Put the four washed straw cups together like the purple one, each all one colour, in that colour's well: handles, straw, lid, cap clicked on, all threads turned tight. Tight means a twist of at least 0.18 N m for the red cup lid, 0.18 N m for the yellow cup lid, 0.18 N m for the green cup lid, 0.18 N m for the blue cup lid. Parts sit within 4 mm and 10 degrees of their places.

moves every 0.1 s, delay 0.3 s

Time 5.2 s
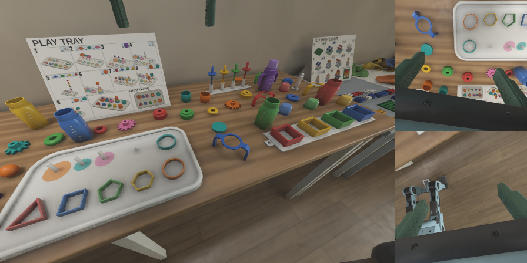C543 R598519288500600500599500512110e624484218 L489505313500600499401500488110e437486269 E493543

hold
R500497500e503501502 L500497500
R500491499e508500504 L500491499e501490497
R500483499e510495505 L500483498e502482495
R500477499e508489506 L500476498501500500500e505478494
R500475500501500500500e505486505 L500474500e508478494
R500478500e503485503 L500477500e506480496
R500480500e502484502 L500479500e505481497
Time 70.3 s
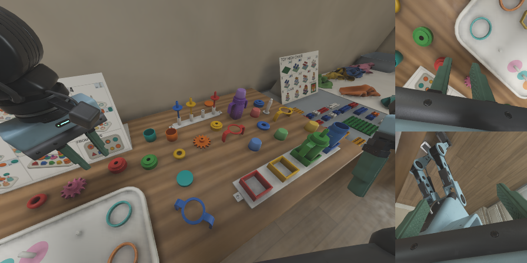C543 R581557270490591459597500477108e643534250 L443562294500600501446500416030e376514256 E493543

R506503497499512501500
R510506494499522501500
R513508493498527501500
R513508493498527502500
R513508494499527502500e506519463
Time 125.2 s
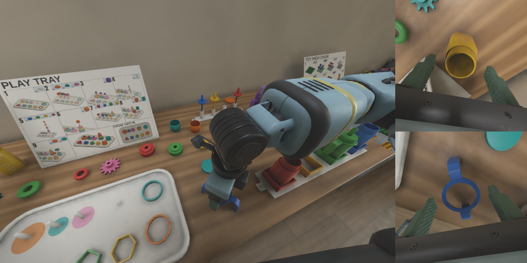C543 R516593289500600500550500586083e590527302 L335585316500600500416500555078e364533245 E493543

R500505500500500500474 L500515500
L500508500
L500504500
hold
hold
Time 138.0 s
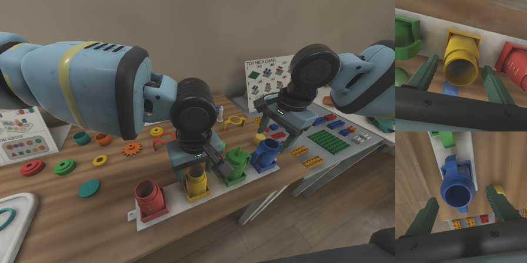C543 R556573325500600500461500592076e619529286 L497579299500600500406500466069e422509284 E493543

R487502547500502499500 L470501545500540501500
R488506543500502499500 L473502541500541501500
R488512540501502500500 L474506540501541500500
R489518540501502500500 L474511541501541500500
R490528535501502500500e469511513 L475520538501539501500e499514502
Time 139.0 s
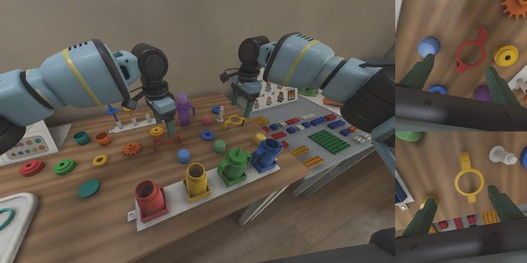C543 R544583369500600499468501595082e584534305 L469583341500600500450500586081e413534288 E493543

hold
hold
R501507502 L500509501499500500500
R501513504 L501516501
R500514503 L502516501
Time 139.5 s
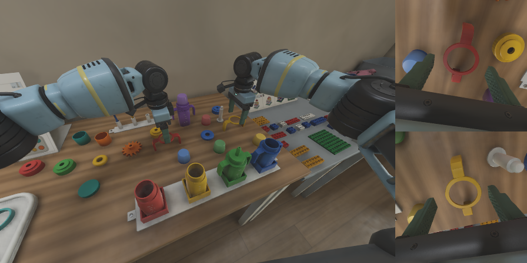C543 R544590370500600500468500595082e584536305 L468590343500600501463499593081e413536289 E493543

R500510501 L501511501
R500507499 L500508500
R500504500 L500504499
hold
hold
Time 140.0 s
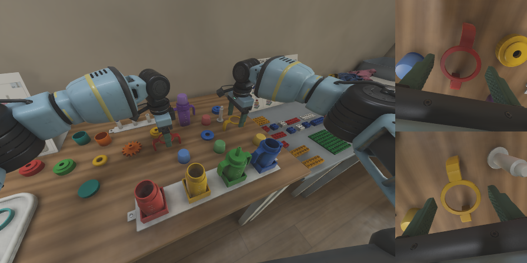C543 R544596371500600500468500595082e584539306 L469596343500600500463500593081e414540289 E493543

R500500500500500500475 L500500500500500500475
hold
hold
hold
hold
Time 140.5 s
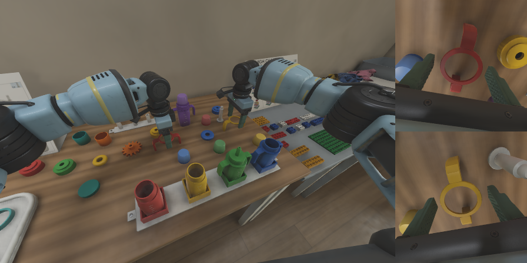C543 R544596371500600500468500595067e584539306 L469597343500600500463500593070e414540289 E493543

hold
R500492499 L500485500
R500483499 L499468499
R499475498 L499454493e498474497
R498473496 L500450485e493471494
R495472491 L500453471e486473490
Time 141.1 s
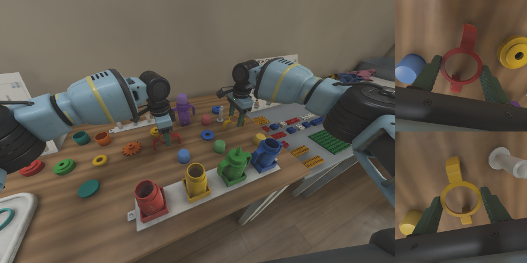C543 R544594370500600500468500595061e584537305 L469592343500600500463500593061e414537289 E493543

R492474486 L500464457
R490472485501500500500 L500472449
R490476484 L500484444
R490476484e503485496 L500492442e476493486
R490476484 L500496441e479492486
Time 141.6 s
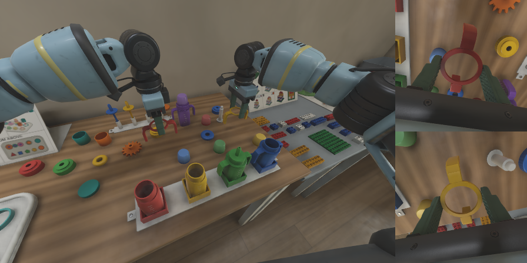C543 R541579366500600500468500595061e586531304 L469569328500600500463500593061e405525283 E493543

R491477485 L500497440499499500500e482493487
R492480486 L500499442e486494489
R494484489 L501509455
R495488493 L501520471
R497495497 L500526485
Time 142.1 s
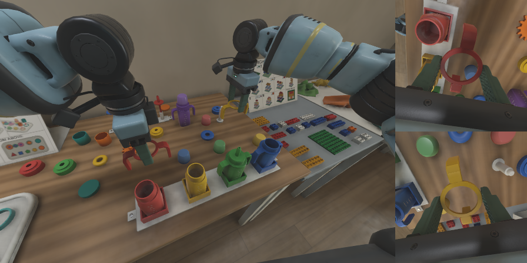C543 R536566358500600500468500595061e587523302 L469565296500600500462500593061e394521276 E493543

L500524495
R500500500 L501514500
hold
hold
hold
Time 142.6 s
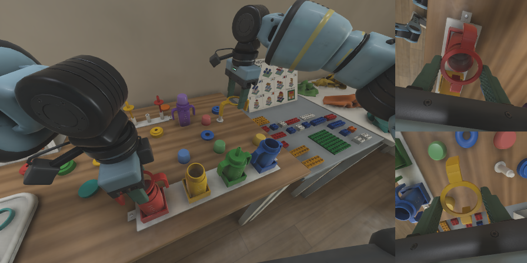C543 R534562355500600500468500595061e587522302 L469575285500600499462501592061e393526277 E493543

L501504500501499500500
L501508500
L501509500500499500500
L501507500
L500507500
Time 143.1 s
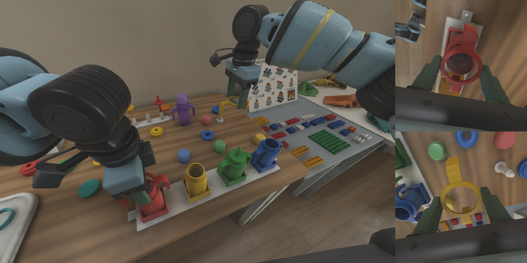C543 R534562355500600500468500595061e587522302 L469577285500600500461500592061e393527277 E493543

L500507500
L500509500
L500511500
L500509500
L500505500
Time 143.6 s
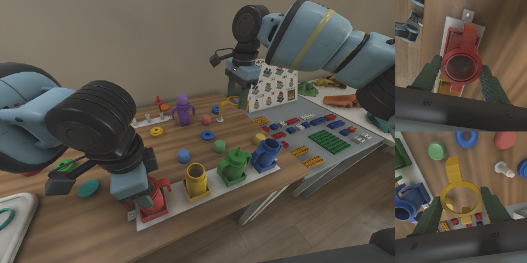C543 R534562355500600500468500595061e587522302 L469581285500600500461500592061e393529278 E493543

L500502500
hold
hold
L500501500500500500515
hold
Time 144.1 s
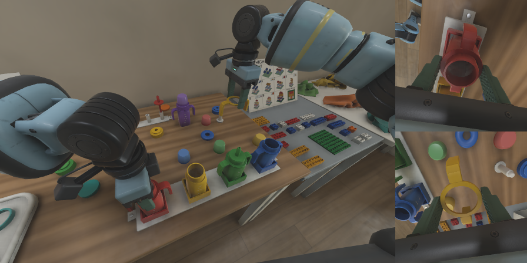C543 R534562355500600500468500595061e587522302 L469584285500600500461500592061e393531278 E493543

hold
hold
R498497496e500499500 L500492500e500492498
R493492489e500495499 L500477500
R488490479e503493497 L490468503501498500500
R483491470e505492496 L473468509501495500500
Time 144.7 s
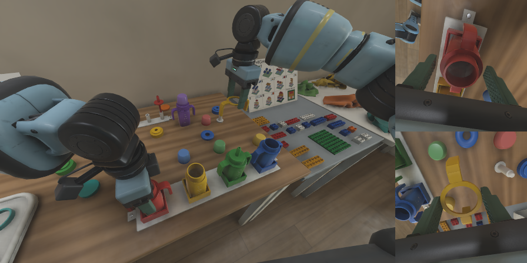C543 R534562355500600500468500595061e587522302 L469584285500600500461500592076e393529278 E493543

R480495465500499500500 L458477514500491500500
R478496464 L449487518500489500500
R478499464499499500500 L445495520499487500500
R478499464 L444497521500485500500
R479500464500499500500e495493499 L444498520500485501503
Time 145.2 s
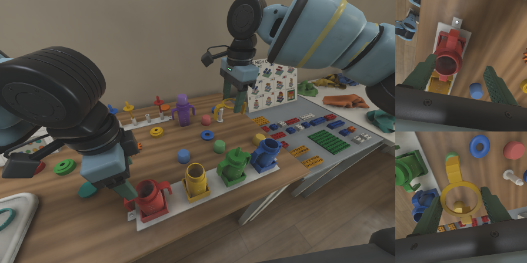C543 R526558341500600501467499594061e589519301 L456570290500600501452500588076e381526267 E493543

R479500464e493492499 L444499520500484501500
R480501464499499500500e491494500 L444500520500483500500e483505475
R479502464499498500500e489495501 L444502521500483500500e486505478
R479503464e487495501 L444505521500484501500e488506483
R479504464500499501500e487496502 L445510520500484501500e493507485
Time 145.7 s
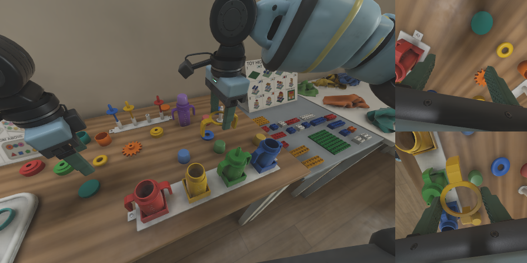C543 R514558320500600501466499594061e585516300 L425569301501600500429500570079e367530250 E493543

R479508465500499501500e483496502 L446516520501484500500
R481514467 L450523519501485500500
R486522476499499500500 L457531517500487501500
R494530490 L468538514500489501500
R499531499 L480539510501491501500
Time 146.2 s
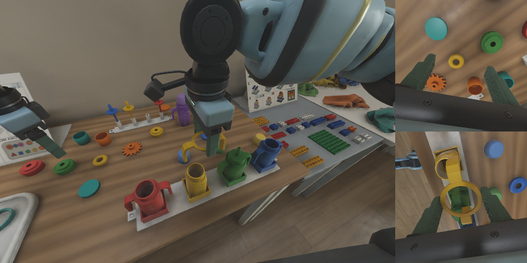C543 R502561301500600501464499593061e577514301 L394575312501600500411501545079e363535243 E493543

R501524501 L491532505501494500500
R501514500 L497520501500497500500
R500506499e501500500 L500509500
hold
hold
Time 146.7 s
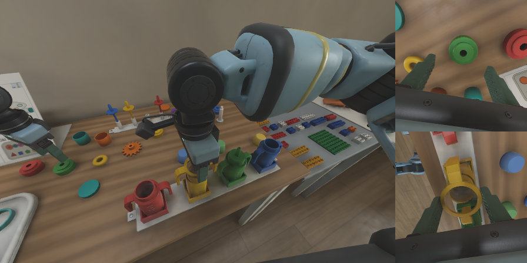C543 R500575296500600500463500593061e575520304 L381593317500600500404500530079e362541242 E493543

hold
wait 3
L501500501
hold
L500500500
hold
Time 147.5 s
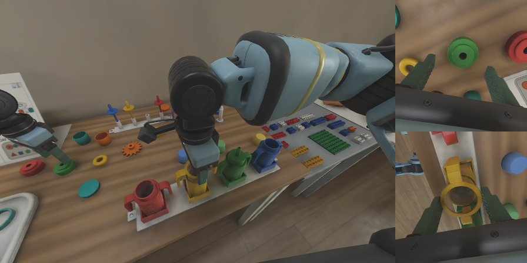C543 R500575296500600500463500593061e575520304 L382594317500600500404500529079e362541243 E493543

L499502499
R498503501500499500500 L498511498
R497506501500498500500 L497521497
R498508500500498500500 L497521498
R499507500 L498516500e500501500
R500507500 L500513500
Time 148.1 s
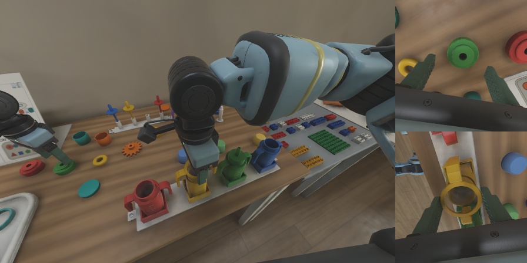C543 R499576296500600500462500593061e575521304 L381597317500600500404500529079e362543242 E493543

R501507500 L500511500
R501509500 L500509500
R500511500 L500504501501500500475
R500509500 L500502500
R500505500
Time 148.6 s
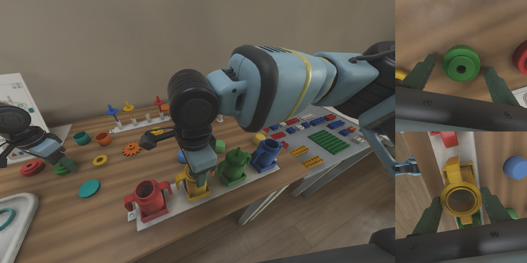C543 R499580296500600500461500592061e574523305 L381605316500600500404500529079e362544242 E493543

R500502500
hold
hold
L500500500500500500496
hold
hold
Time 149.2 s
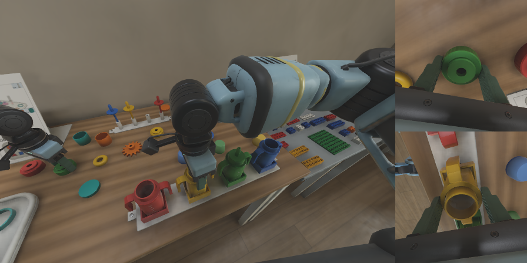C543 R499584296500600500461500592061e574524305 L381606316500600501404500529057e362544242 E493543

R500502500501500500515
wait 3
R500494500 L501491500500499500500
R500486500 L502476500499498500500
R500477501 L511463497499496500500
R501470501e503483495 L526457493500493500500
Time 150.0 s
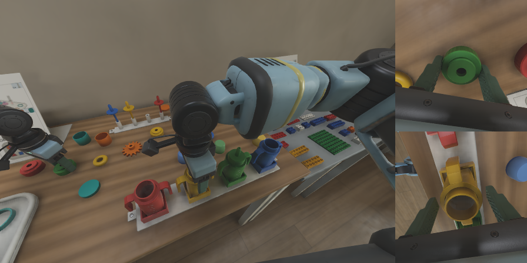C543 R499584296500600500461500592076e574524305 L381606316500600501404500529057e362544242 E493543

R505468505e506483494 L541460489500490500500
R512471511e513488494 L551468486499488500500
R518479518e518495495 L556477485499487500500e507487514
R522486522e520498495 L558483485499486499500e508487517
R524492524 L560486485499485499500e512489521
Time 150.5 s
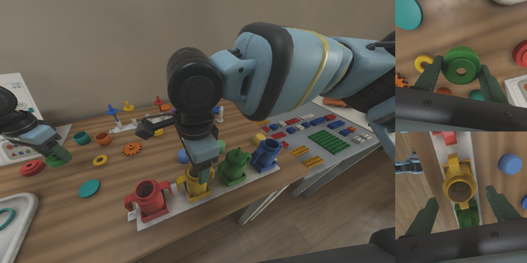C543 R501570298500600501461499592076e578517303 L394586313500600500401500516057e363538244 E493543

R525495525 L560487484500485499500e517489526
R525498525 L560486485500485500500e519485527
R525499525 L559485485500484499500
R524499525 L560486485500484499500
R523499523 L560486484500485499500
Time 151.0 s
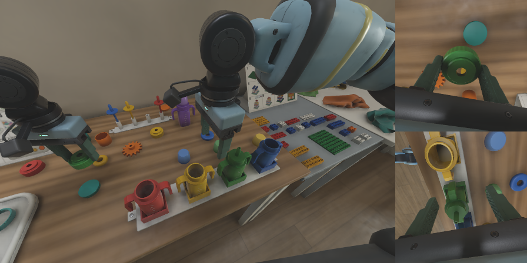C543 R513563310500600501461499592076e589518300 L426577304499600500401500489057e371531256 E493543

R519499519 L559486484500486500500
R514499515 L559486485499486499500e541476528
R509500509 L558486485499487499500e543476525
L554487486500489499500e544479521
L545490488500492499500
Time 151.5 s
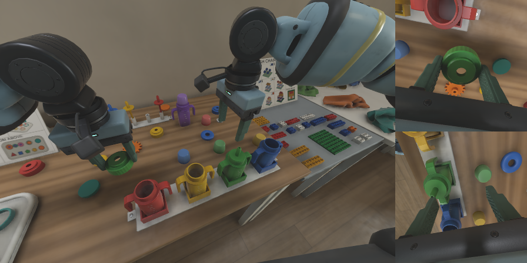C543 R525563322500600501461499592076e597521298 L459568296499600500408499462057e389520272 E493543

R499499500 L533492491500495500500
R499499500 L521495495500497500500
L509498498
hold
hold
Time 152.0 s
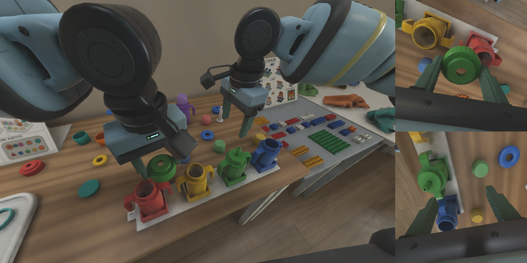C543 R526563324500600501461499592076e597521298 L483562290499600499415499448057e408512280 E493543

hold
hold
B502498496
B507491485
B514483469
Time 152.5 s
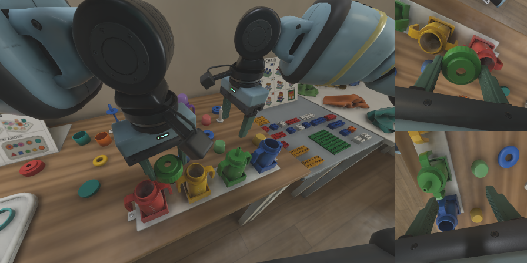C543 R526563324500600501461499592076e597521298 L484562289500600499415500447057e408512281 E493543

B521476456
B525471447
B525469445
B523471449
B520476457
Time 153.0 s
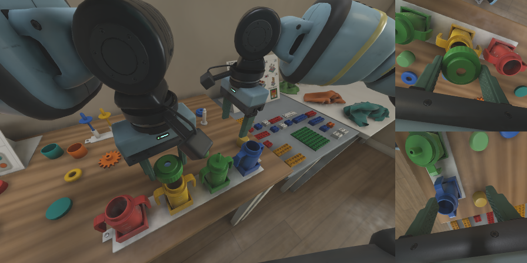C543 R527563324500600501461499592076e597521298 L485562289500600499415500447057e409512280 E493543

B514484470
B506493485
L497499498
hold
hold
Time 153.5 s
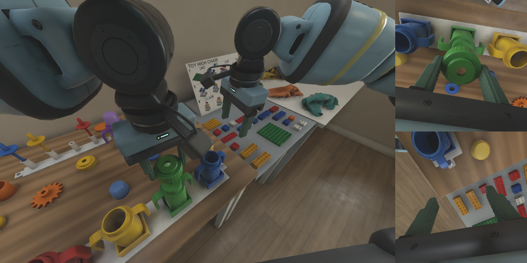C543 R526563324499600501461499592076e596521297 L484562289499600499415499447057e408512280 E493543

hold
hold
hold
hold
L499515499
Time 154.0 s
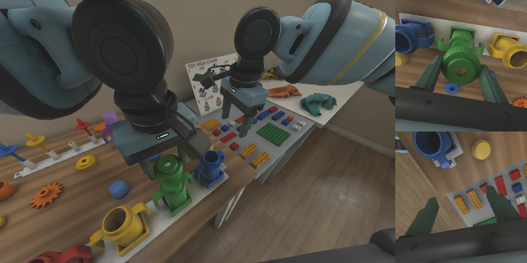C543 R526563324500600501461499592076e597521298 L484562289500600499415499447057e408512280 E493543

L498529499501500500490
L498529499
L499521500
L500516500
L501513500
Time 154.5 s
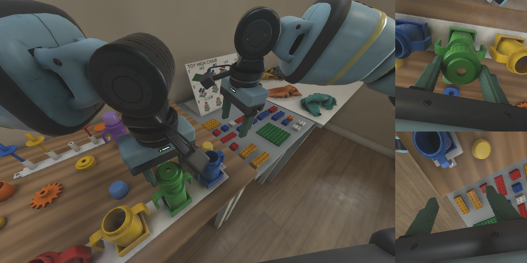C543 R526563324500600501461499592076e597521298 L484571289500600500415500447057e407516282 E493543

L500511499
L500508500500502500500
L500503500500512500500
L500501500500526500500
L500501500500541500500e497506501
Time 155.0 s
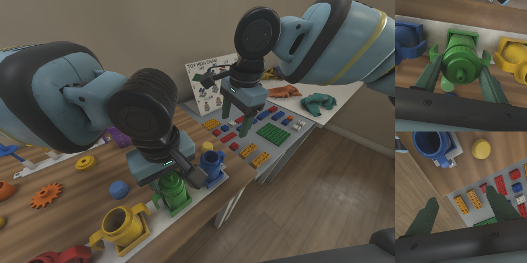C543 R526563324500600501461499592076e597521298 L484578289500600500415500448057e407520283 E493543

L500502500499552500500
L500502500500558500500
L499501500500559500500e500510502
L499501500500559501500
L499502501500559501500
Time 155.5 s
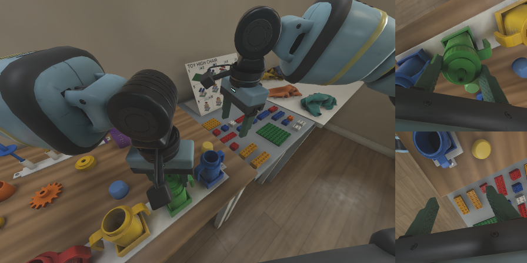C543 R526563324500600501461499592076e597521298 L484578289500600500403500524057e407524284 E493543

L499501501500558501500
L499501501500558501500e501510502
L499501500500559501500
L499501500501558501500e503508502
L499501501501558501500
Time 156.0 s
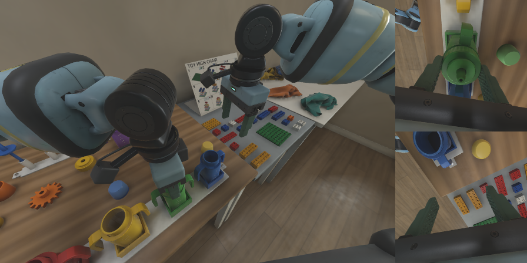C543 R526562324500600501461499592076e597521298 L484578289501600500479500598057e407530286 E493543

L499501501501558501500e501506501
L499501501501559501500
L500502501501558501500
L500502501501559501500
L500502501500559501500e500505501
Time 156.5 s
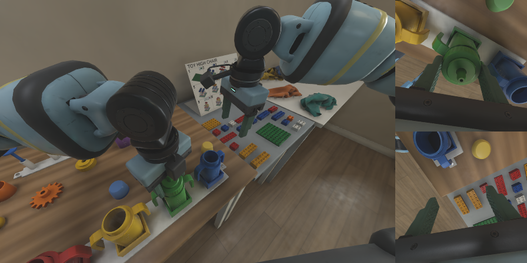C543 R526563324500600501461499592076e597521298 L484579289501600500578500563057e407536287 E493543

L500502501500558501500
L500502501501558501500
L500502501501558500500
L499501501500557500500e499504500
L500501501500548501500e498490499
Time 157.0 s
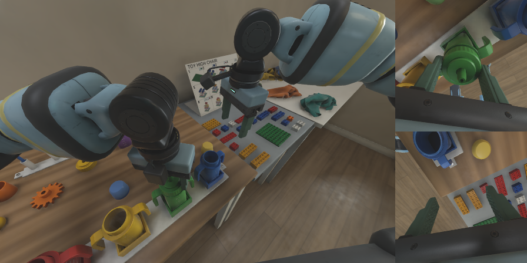C543 R526563324500600501461499592076e597521298 L484579289500600500591500459057e409540288 E493543

L500500501501536501500
L500500501501521501500
hold
hold
hold
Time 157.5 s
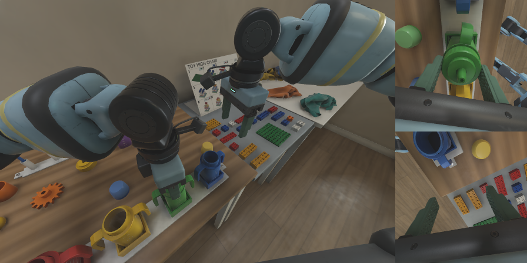C543 R526563324500600501461499592076e597521298 L484579289500600499536499407057e408539287 E493543

L499500501501499500511
hold
hold
hold
L501499500500488500500
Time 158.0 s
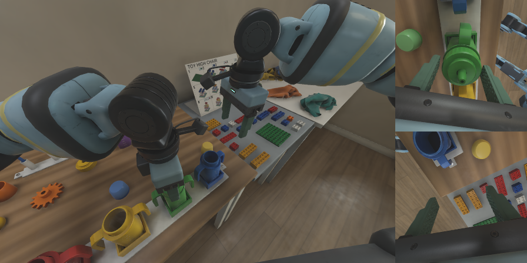C543 R526563324500600501461499592076e597521298 L484579289501600500536499407068e408539287 E493543

L500498500500466500500e499490499
L500499500500450500500
L500499500500446500500
L500499500500445500500
L500500500500444500500e498490498
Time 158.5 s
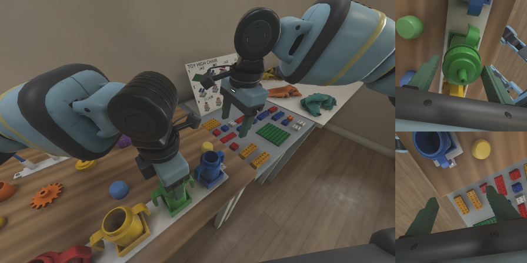C543 R526563324500600501461499592076e597521298 L484579289500600500572500431068e408536287 E493543

L500501500500445499500
L500500500500445499500
L499501500500445500500e500492499
L500499500500445500500
L500499499500445500500
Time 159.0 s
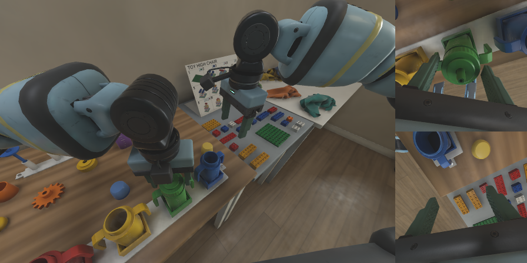C543 R526564324500600501461499592076e597521298 L484580289500600500596500528068e407533287 E493543

L500499500500445499500e500488497
L500501500500445499500
L500500500500444500500
L500500500500444500500e499488497
L500500500500445499500
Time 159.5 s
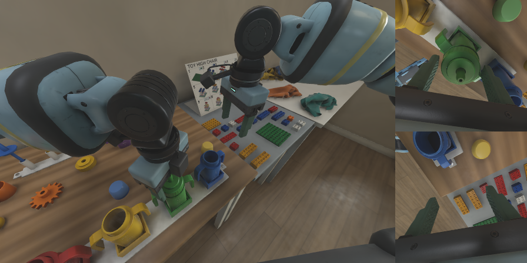C543 R526563324500600501461499592076e597521298 L484579289500600500524500597068e407526285 E493543

L500500500500445499500
L500500499500445500500e501488497
L500500500500445500500
L500500500500445499500
L500500500500445499500e501488496
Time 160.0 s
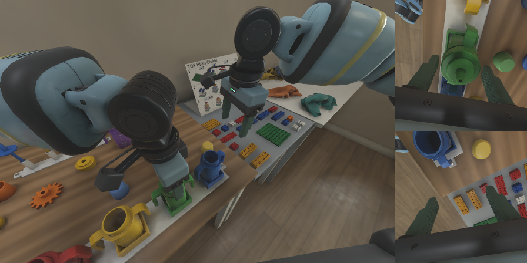C543 R526563324500600501461499592076e597521298 L484579289500600500427500569068e407520283 E493543

L500500500500445500500
L500500500500445500500
L501500500500445499500e502487495
L500501500500451499500
L500501500500462500500
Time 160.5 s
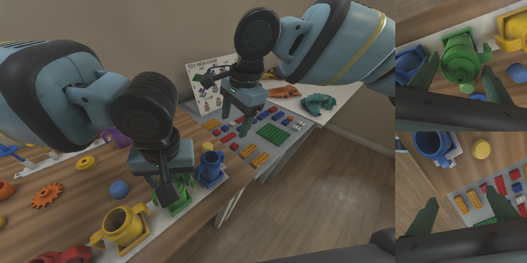C543 R526563324500600501461499592076e597521298 L484579289500600500404500471068e408514282 E493543

L500501499500476500475
hold
L500500500500498500500
hold
hold
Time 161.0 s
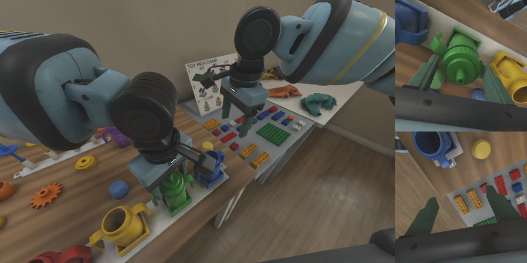C543 R526563324500600501461499592076e597521298 L484579289500600500437500422057e409510280 E493543

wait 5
L499500500
hold
hold
hold
L499500500500523500500e499503501
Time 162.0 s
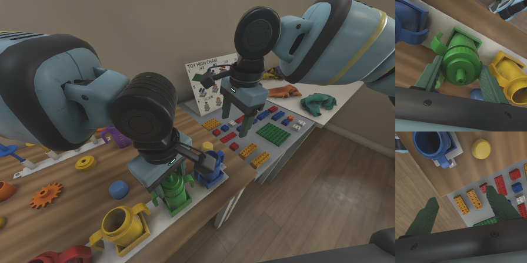C543 R526563324500600501461499592076e597521298 L484579289500600500437500422056e408510280 E493543

L499500500500546500500
L499500500500554501500
L499500500500554501500e499511504
L499500500500555501500
L499500500500555501500
L499500500500554501500e501511504
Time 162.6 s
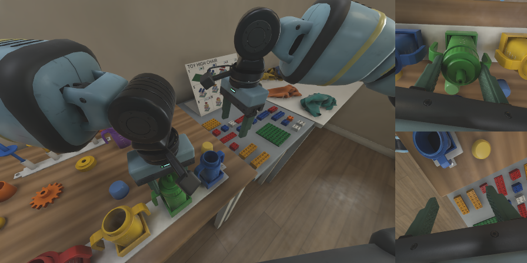C543 R526563324500600501461499592076e597521298 L484579289501600500403501476056e407515281 E493543

L499500500500555501500
L499500500501555501500
L499500500501555502500e501508503
L499500500500555502500
L499500501500554501500
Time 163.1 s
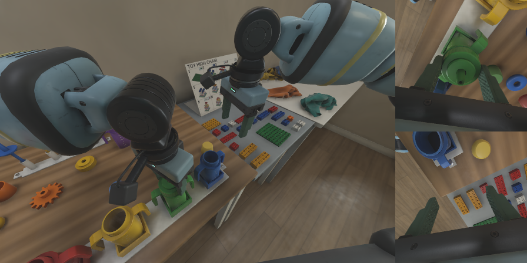C543 R526563324500600501461499592076e597521298 L484579289501600500430501571056e406523284 E493543

L499500501500554501500e500507502
L500500500501554501500
L500501500501555501500
L500501500500555501500e501508503
L500500500500554500500
